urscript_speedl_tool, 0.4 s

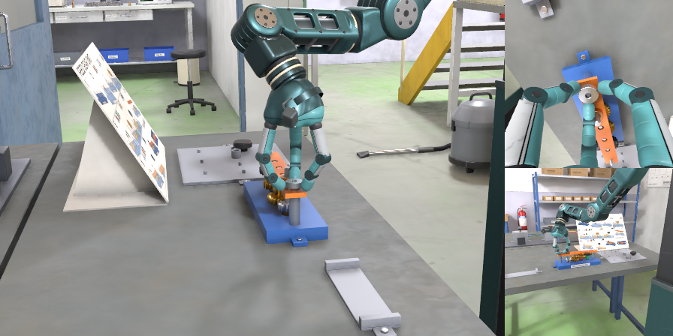R 58 331 1073, -1 100 0, -80 -1 60, 30, tips 0 -23 153, 20 12 152, -20 12 153. Camera 429, -1 28 96, 100 2 0

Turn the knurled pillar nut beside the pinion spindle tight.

speedl(in_tool([0.000, 0.001, 0.000, 0.00, -0.01, 0.49]), a=5)
rq_move(241)
set_thumb([0.000, 0.018, -0.009])
set_index([-0.023, -0.013, -0.013])
set_middle([0.023, -0.013, -0.013])
